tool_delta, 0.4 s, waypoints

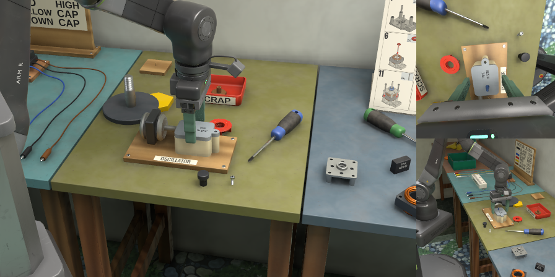R -34 633 987, 1 100 0, -21 0 -98, 73. Base. Camera 700, -1 56 83, 100 1 0

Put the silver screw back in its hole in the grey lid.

R500500479 B500500500
